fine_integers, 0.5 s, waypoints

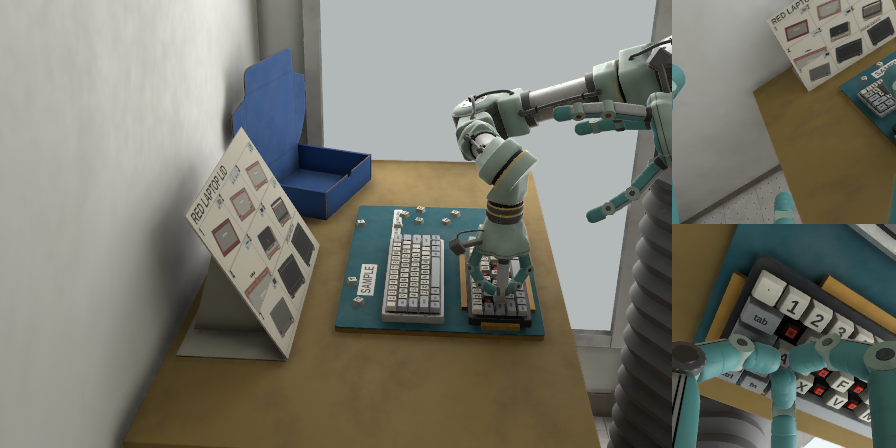R 415 -200 44, 0 0 -100, -53 -85 0, 8, tips 0 -12 133, 11 6 132, -11 6 132. L 483 41 402, 68 -63 -37, -67 -74 5, 142, tips 0 82 147, 71 -41 147, -71 -41 147. Camera 1205 839 802, -38 -82 -43, -90 43 -2
41493,-20000,4449,-30192,8571,-4,821,0,-1163,13253,1079,628,13248,-1067,593,13227,48343,4136,40174,21495,-7812,14299,14210,0,8202,14656,7111,-4104,14652,-7110,-4103,14653

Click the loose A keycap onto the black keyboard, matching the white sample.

41389,-19987,2146,-30201,8581,8,41,0,-407,13254,348,162,13228,-338,245,13212,48229,4185,40225,21500,-7815,14294,14210,0,8202,14656,7111,-4104,14652,-7111,-4104,14652
